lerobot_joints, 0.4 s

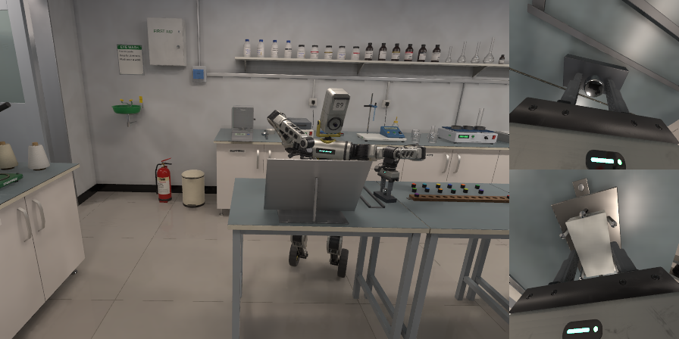R joints 135 15 -128 97 -46 69 127, 421 -62 60, 0 0 -100, -93 -36 0, 59. L joints 126 76 -113 112 102 -97 -21, 373 357 42, 0 0 -100, -83 -55 0, 43. Torso joints 229. Base. Camera 2043 230 605, -90 -32 -29, -35 94 3
{"right_j1.pos": 135.3, "right_j2.pos": 15.4, "right_j3.pos": -127.7, "right_j4.pos": 97.0, "right_j5.pos": -46.1, "right_j6.pos": 68.6, "right_j7.pos": 127.0, "right_grip.pos": 54, "left_j1.pos": 125.6, "left_j2.pos": 75.8, "left_j3.pos": -113.3, "left_j4.pos": 112.1, "left_j5.pos": 102.0, "left_j6.pos": -97.2, "left_j7.pos": -21.1, "left_grip.pos": 39, "t1.pos": 228.6, "forward.pos": 0.0, "left.pos": 0.0, "turn_left.pos": 0.0}

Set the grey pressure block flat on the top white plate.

{"right_j1.pos": 135.0, "right_j2.pos": 15.3, "right_j3.pos": -127.9, "right_j4.pos": 97.2, "right_j5.pos": -46.4, "right_j6.pos": 68.1, "right_j7.pos": 127.1, "right_grip.pos": 68, "left_j1.pos": 125.5, "left_j2.pos": 75.9, "left_j3.pos": -113.3, "left_j4.pos": 112.1, "left_j5.pos": 101.8, "left_j6.pos": -97.0, "left_j7.pos": -21.2, "left_grip.pos": 18, "t1.pos": 228.2, "forward.pos": -0.2, "left.pos": 0.0, "turn_left.pos": 0.0}
